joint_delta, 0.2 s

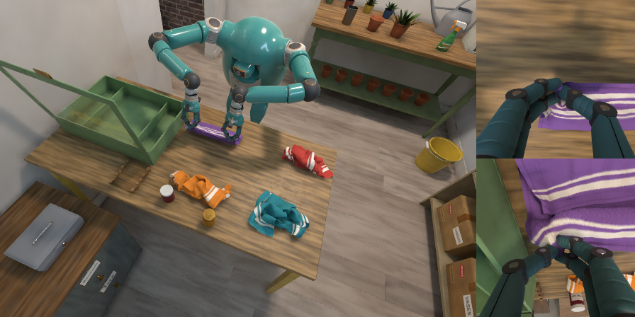R joints 106 57 -78 99 81 -78 -23, 569 -125 94, 25 2 -97, -1 100 1, 0, tips 0 -3 144, 12 8 146, -12 4 146. L joints 111 53 -82 101 -99 77 -15, 556 91 96, 27 0 -96, 2 -100 1, 0, tips 0 11 144, 12 0 145, -12 1 145. Torso joints 416. Base. Camera 1294 332 1021, -56 -14 -81, -37 92 9

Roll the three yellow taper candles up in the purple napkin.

R502524491564474507547500t500518489i500485493m500483491 L502519497562471502549500t500482491i500512494m500513493 T502 B500500500
